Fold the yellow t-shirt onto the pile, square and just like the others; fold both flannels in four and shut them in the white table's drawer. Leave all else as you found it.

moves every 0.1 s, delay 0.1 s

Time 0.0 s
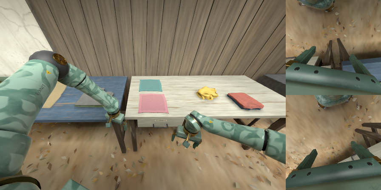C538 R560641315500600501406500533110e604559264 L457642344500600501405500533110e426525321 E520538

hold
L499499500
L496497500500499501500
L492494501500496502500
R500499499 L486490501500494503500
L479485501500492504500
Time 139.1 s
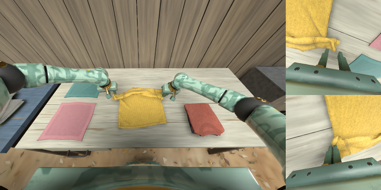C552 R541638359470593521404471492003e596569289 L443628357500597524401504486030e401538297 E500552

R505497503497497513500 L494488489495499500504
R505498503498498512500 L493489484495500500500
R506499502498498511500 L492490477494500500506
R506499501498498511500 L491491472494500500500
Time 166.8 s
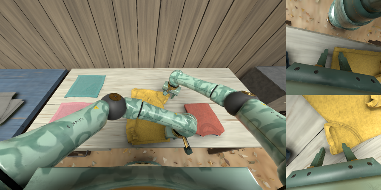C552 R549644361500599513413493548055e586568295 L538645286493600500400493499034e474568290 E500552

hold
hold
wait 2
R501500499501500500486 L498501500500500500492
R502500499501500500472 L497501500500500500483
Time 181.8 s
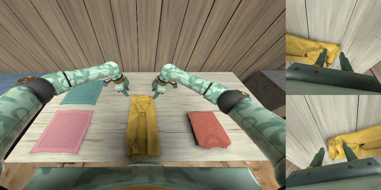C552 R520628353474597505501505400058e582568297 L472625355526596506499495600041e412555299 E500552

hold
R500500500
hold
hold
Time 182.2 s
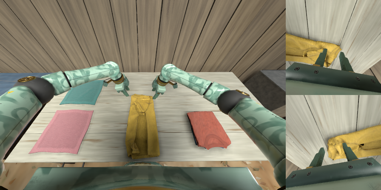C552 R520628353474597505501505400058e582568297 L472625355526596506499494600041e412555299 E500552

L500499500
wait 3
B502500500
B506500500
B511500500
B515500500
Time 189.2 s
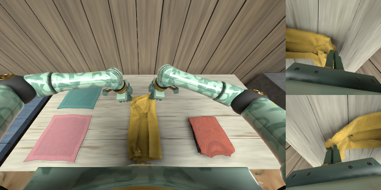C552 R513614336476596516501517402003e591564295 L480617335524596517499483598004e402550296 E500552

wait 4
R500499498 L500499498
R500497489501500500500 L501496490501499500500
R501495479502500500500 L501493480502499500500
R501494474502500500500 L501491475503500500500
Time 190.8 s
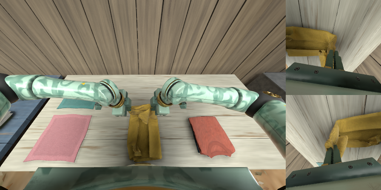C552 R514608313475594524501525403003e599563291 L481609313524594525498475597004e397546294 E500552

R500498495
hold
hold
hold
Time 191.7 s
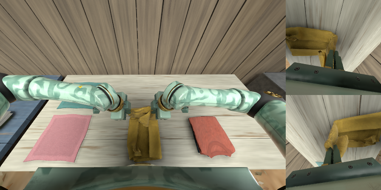C552 R514607310475594525501526403003e599563290 L481608310523594525499474597004e397546293 E500552

R500499506 L500499506 B494500500
R500499508 L499499508 B492500500
R500499509 L499500509 B490500500
R500499510 L500500510 B489500500
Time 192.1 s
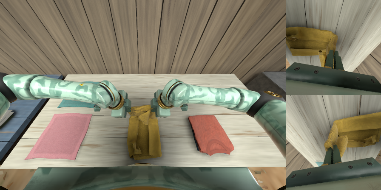C552 R514607312475594525501526403003e599563291 L481608312524594525499474597004e397545294 E500552

R500499511 L501499510 B488500500
R499500513 L500499512 B487500500
R500500514 L500500514 B486500500
R500499514 L500500514 B485500500
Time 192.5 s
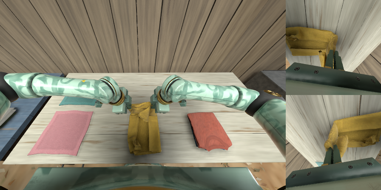C552 R514607317475594525501526403003e598562292 L481608317524594525499475597004e397545294 E500552

R500499515 L500499515 B484500500
R499499515 L500499516 B484500500
R500499515 L500499516501500500500 B484500500
R500500517 L500500516 B483500501
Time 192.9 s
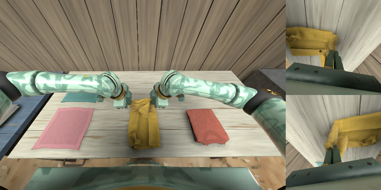C552 R514607325475594525501526403003e596562292 L481608325524594525499474597004e398545294 E500552

R500500516 L500500516 B483500501
R500499515 L500500516 B484500500
R500499516 L500499516 B484500500
R500500516 L500499515 B484500500
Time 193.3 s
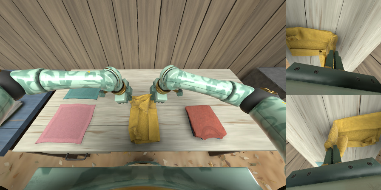C552 R514607332475594524501526403003e595561294 L481608332524594525499474597004e400545295 E500552

R500499515 L500499515 B484500500
R500499513 L500499514 B485500500
R500499513 L500500513 B486500500
R500500513 L500500512 B487500500
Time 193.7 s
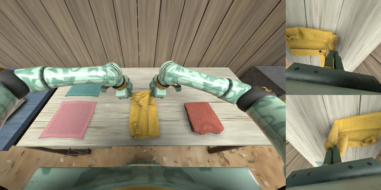C552 R514607338475594524501525403003e593561295 L481607338524594526499474597004e402545296 E500552

R500499512 L500500511 B489500500
R500499510 L500499510 B490500500
R500499508 L500499509 B491500500
R500500507 L500499507 B492500500
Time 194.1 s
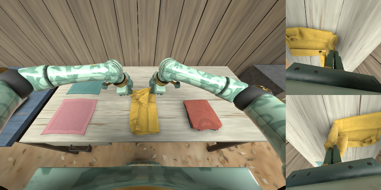C552 R514607343475594524501525403003e591561296 L481608343524594525498474597004e403545297 E500552

R500499505 L500500505 B494500500
R500500504 L500500504 B496500500
R500500503 L500500502 B497500500
hold
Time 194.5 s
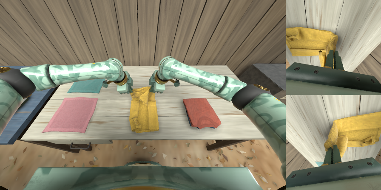C552 R514607345475594525501526403003e590561297 L481608345524594526498474597004e404546298 E500552

hold
L500499500
hold
hold
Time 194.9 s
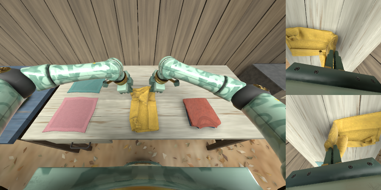C552 R514607346475594525501526403003e590561297 L481608345524594526498474597004e404546298 E500552

hold
hold
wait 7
R500501490502500500500 L501500490502500500500
R501503481503500500500 L502502480503500500500
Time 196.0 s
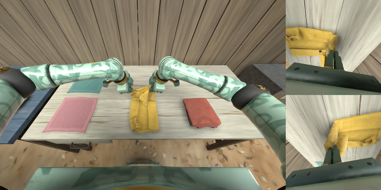C552 R514607344475594525501526404003e591561296 L481608344524593527498473596004e403546298 E500552

R502504477504500500500 L502503475504500500500
R501504478504500500500 L502503476504501500500
R501506479504500500500 L502505477504501500500
R501507479504500500500 L502507478504500500500
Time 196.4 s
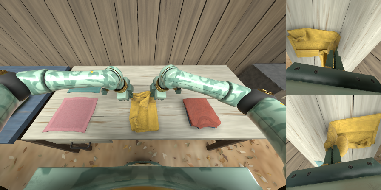C552 R514609336475592530501532405003e594563294 L482609335524592531499468595004e401547296 E500552

R501508479504500500500 L501507478504500500500
R501508480504500500500 L501507478504500499500
R501509480504500500500 L501508478504500500500
R500510480505500500500 L501510479504500500500
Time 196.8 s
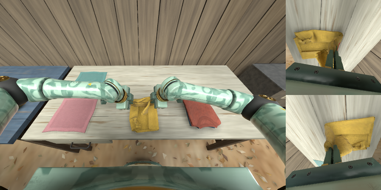C552 R515613328476590536501538407003e598566290 L482613326524590537499462593004e399550294 E500552

R500513480505500500500 L502511480505500500500
R501514480505500500500 L501513479505500500500
R501514481505500500500 L501514480505500499500
R500515482505500500500 L501515481505500499500
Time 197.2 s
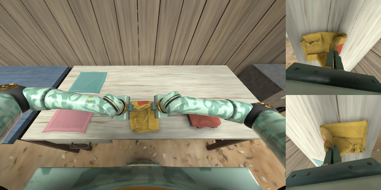C552 R515618319476587543501544410003e599572285 L483618317524587543499456590004e399556292 E500552

R500516483506500501500 L501516482506500500500e502517494
R500516484506500501500 L501516483506500500500
R500516485505501500500 L501515485505500500500
R500517486505501500500 L501516486505500500500
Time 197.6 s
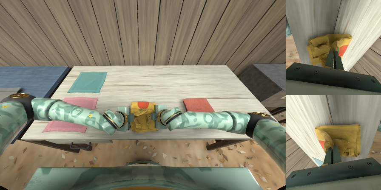C552 R515626311475583551500552415003e600580278 L483626309524583551499448585004e399566288 E500552

R500518488506500500500 L501518488506500500500
R500519489506500500500 L501519488506500499500
R500520489505500500500 L500519489505500499500
R500519490505500500500 L500518491505500500500
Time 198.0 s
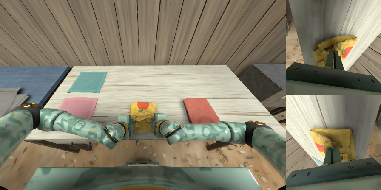C552 R515634307475578557500559419003e600585272 L483634304524578557499441581004e400574283 E500552

R500512494 L500512495
hold
L500500499
hold
hold
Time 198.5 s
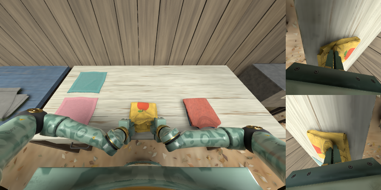C552 R515637305475577559500561421003e600587270 L483637303524577560500439579004e401577282 E500552

hold
hold
R500500501
hold
hold
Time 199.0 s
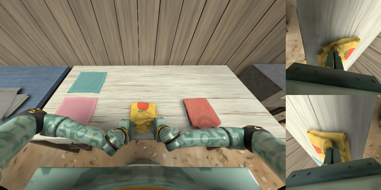C552 R515637306475577559500561421003e600587270 L483637303524577560500439579004e401577282 E500552

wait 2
R500500499501500500505 L500500500500500500504
R501500499501500500509 L499500500501500500508
R501500498 L499500499
R500499497500500500504 L499500498500499500504
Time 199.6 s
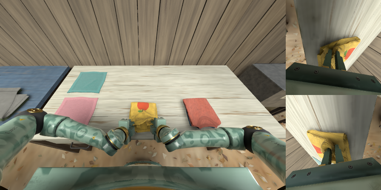C552 R516638305475576560500562421012e600587270 L483638303524576560500438579013e401577281 E500552

R500499496 L500500498e502499502
R500500496 L500499496
R501500492499500500500 L500499493
R501499488499500500503 L500500489499500500503
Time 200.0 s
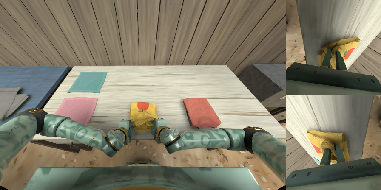C552 R516638304475576560500562421016e600587269 L483637302524576560499438579017e401577282 E500552

R501498483498500500500e502501497 L500499484497500500500
R501498481497500500500 L500499482496500500500
R501498483496500500500 L500499484496500500500
R502497487495500500500 L500498488496500500500
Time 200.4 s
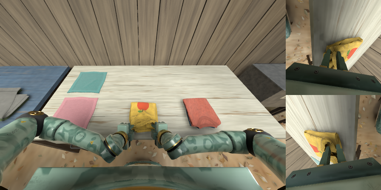C552 R516637296475578557501559419019e601588267 L483637295524579557499442581020e401579279 E500552

R503494493494500500500 L497495494495500500500
R504490498493500500500 L493491497493500500500
R506484500492500500500 L488486499492500500500
R509481500491500499500 L484483500490501500500
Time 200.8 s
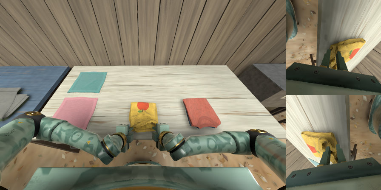C552 R517634294475583549500551414019e603586268 L481634292524583550499449586020e397575280 E500552

R510482500490500499500 L483484500490501500500
R510484501489500500503 L483485501490500501503
R510488503489500500500 L484488503490500501500e485473504
R510492506489500499504 L485491505490500501504
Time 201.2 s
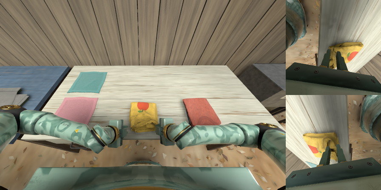C552 R521627294476589538500539408022e607581271 L475628293524589539499460592022e391567280 E500552

R511494511490500498500 L485493508490500502500
R511494516490500498506 L485493512490500503507
R511495519489500497500 L485495515490500503500
R512496523488500497508 L485496517490499503507
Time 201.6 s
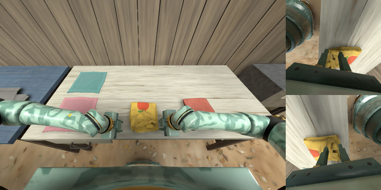C552 R526624300478595522501523403032e609572277 L468624297522595523500476597033e385554282 E500552

R512497525488501497500 L485496519490499504500
R512498526489501497500 L486497519490500504500
R507499516494500498500 L491498512494500502500
R502499506498500499500 L497499504
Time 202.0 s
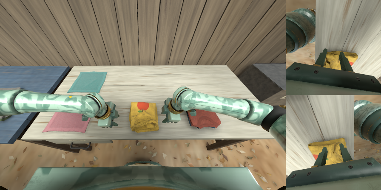C552 R531623309482598507500507400040e609567281 L462623304518598511499489599040e384549283 E500552

hold
hold
L500500500
hold
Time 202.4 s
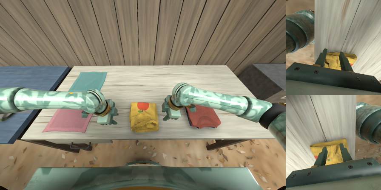C552 R531622311482598505501505400040e608566282 L461622305518598509499491600040e384549283 E500552

R492503499496500498500
R478508500489500496500
R469511502485499494500
R468512502485499493500
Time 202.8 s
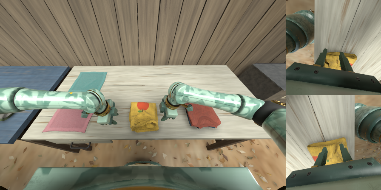C552 R525625311486599495501495400040e597567290 L461622305517598509499491600040e384549283 E500552

R474511501488499494500
R480511500491499496500
R487511500494500497500
R493511500497500498500
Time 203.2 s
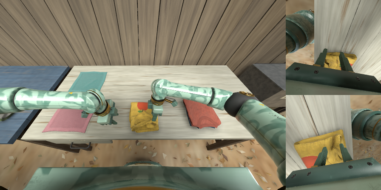C552 R515630311494597478501478403040e583569296 L461622305517598509499491600040e384549283 E500552

R498512499
R500513499
R500513500500500499500
R500511499
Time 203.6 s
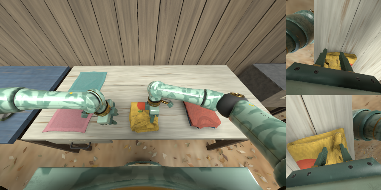C552 R514635311495597476501476403040e581571295 L461622305518598509499491600040e384549283 E500552

R500508499
R500505498
R500502496
R500500493501500499500
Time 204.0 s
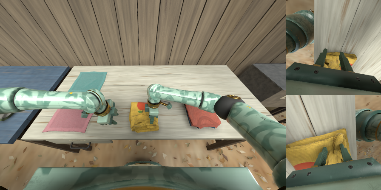C552 R514639311497597476501476403040e580573294 L461622305518598509499491600040e384549283 E500552

R501499490500499498500
R501499488
R501499485500500499500
R502500483500500499500
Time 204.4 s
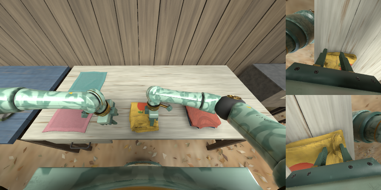C552 R514639307498597476501476403040e581573294 L461622305518598509499491600040e384549283 E500552

R501499482500500499500
R501499482500500499500
R500500482
R500500483501500500500
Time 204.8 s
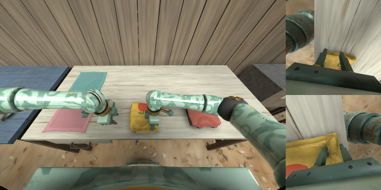C552 R515638299500597477501477403040e583573293 L461622305518598509499491600040e384549283 E500552

R501501482502500500500
R501501481503500500500
R500501480504500500500
R500502481505500500500
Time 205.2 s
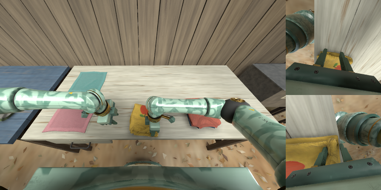C552 R515639292500598480501480402040e585575291 L461622305518598509499491600040e384549283 E500552

R500502483506500500500
R500502486506500500500
R501501490505500500500
R501500495504500500500
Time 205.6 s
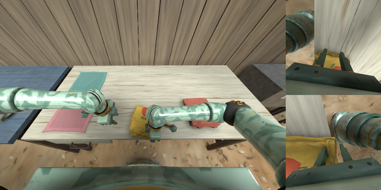C552 R515640285500599489501489401040e586576290 L461622305518598509499491600040e384549283 E500552

R502497499504500501500
R504493500504500501500
R508488501503500502500
R511485502503500504500
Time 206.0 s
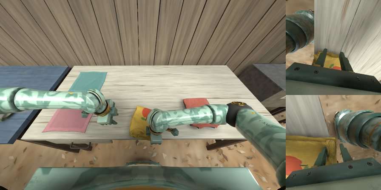C552 R516639284499600494501494400040e588576289 L461622305518598509499491600040e384549283 E500552

R514481503502500505500e523492492
R516478504502500505500
R516475505502500505500
R517474507502500506500
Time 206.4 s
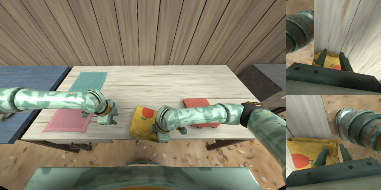C552 R521631286492600498501498400040e597572287 L461623305518598509499491600040e384549283 E500552

R514479506501500505500
R507490502
hold
hold
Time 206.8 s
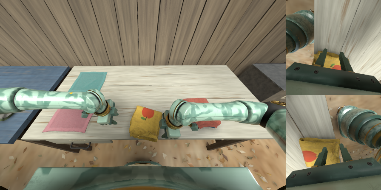C552 R527623288486599500501500400040e606566284 L461623305518598509499491600040e384549283 E500552

R500500500
hold
hold
hold
R493501500497500502509 L519502506496500496491
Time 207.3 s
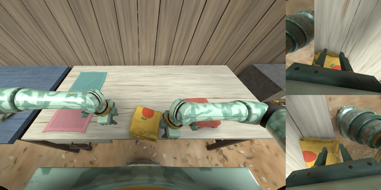C552 R527623288486599500501500400040e606566284 L461623305518598509499491600040e384549283 E500552

R487503500493500505517 L538505511492500491482
R485505500492500506500 L545507514490501490500
R486506500492500506503 L544507513491500490493
R487505500493501505500 L541507510493500491500
